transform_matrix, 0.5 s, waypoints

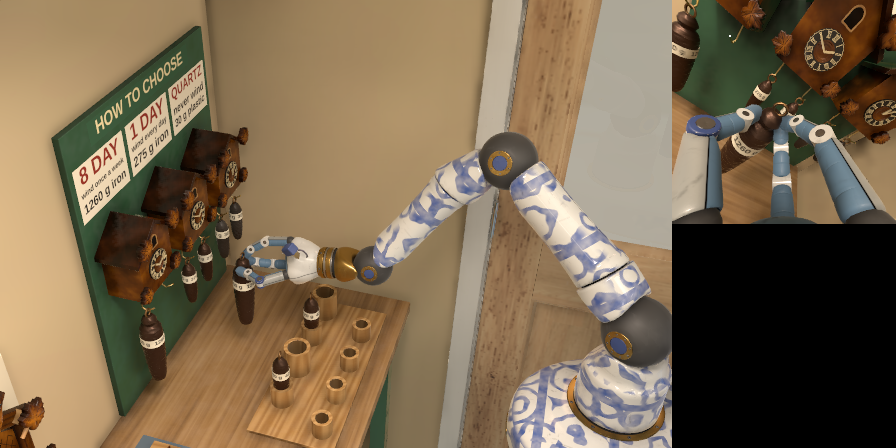R 767 -90 246, 99 5 -12, 7 -98 16, 14, tips 0 -36 146, 4 0 146, -6 -1 147. Base. Camera 257 977 1161, 24 -78 -58, -95 -30 0
matrix: 0.111 0.067 0.992 0.767 0.168 -0.985 0.047 -0.090 0.980 0.161 -0.120 0.246; gripper: 0.014; thumb: 0.000 -0.036 0.146; index: 0.004 0.000 0.146; middle: -0.006 -0.001 0.147
base: 0.000 0.000 0.000

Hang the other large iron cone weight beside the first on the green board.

matrix: 0.105 0.108 0.989 0.829 0.160 -0.983 0.090 0.005 0.981 0.149 -0.121 0.235; gripper: 0.032; thumb: 0.000 -0.012 0.138; index: -0.026 -0.015 0.121; middle: 0.026 -0.015 0.121
